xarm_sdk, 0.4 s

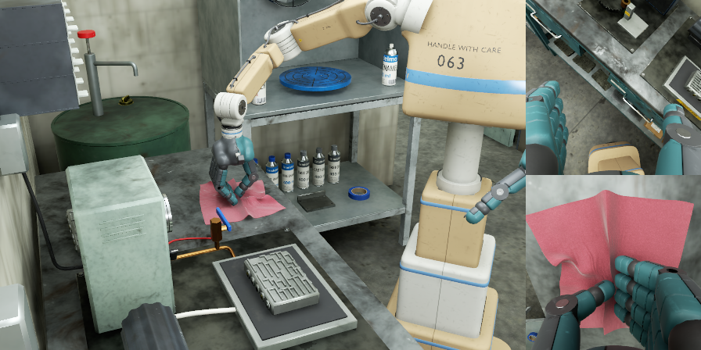R 272 -604 27, 1 1 -100, 62 -79 0, 0, tips 0 -11 176, 43 13 182, 14 13 182, -14 13 182, -43 13 181. L 594 176 248, 53 -21 -82, -6 -98 21, 156, tips 0 97 180, 43 -93 183, 14 -93 183, -14 -93 183, -43 -93 183. Camera 1656 127 837, -82 -38 -44, -41 91 -2
right.set_servo_cartesian([271.8, -603.8, 27.2, -179.9, -0.6, 38.3])
right.set_gripper_position(0)
right.move_thumb(0.0, -11.1, 176.1)
right.move_index(42.7, 12.8, 181.5)
right.move_middle(14.2, 12.8, 181.5)
right.move_ring(-14.2, 12.8, 181.5)
right.move_little(-42.7, 12.7, 181.5)
left.set_servo_cartesian([594.5, 176.1, 247.9, 165.8, -32.2, 4.2])
left.set_gripper_position(850)
left.move_thumb(0.0, 96.6, 180.2)
left.move_index(42.7, -93.4, 183.4)
left.move_middle(14.2, -93.4, 183.4)
left.move_ring(-14.2, -93.4, 183.4)
left.move_little(-42.7, -93.4, 183.4)

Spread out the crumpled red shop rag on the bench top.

right.set_servo_cartesian([273.2, -606.1, 72.3, -167.4, -5.8, 37.5])
right.move_thumb(0.0, 6.4, 167.2)
right.move_index(42.7, 5.1, 178.6)
right.move_middle(14.2, 5.2, 178.6)
right.move_ring(-14.2, 5.1, 178.6)
right.move_little(-42.7, 5.1, 178.6)
left.set_servo_cartesian([594.9, 175.4, 248.0, 165.8, -32.2, 4.1])
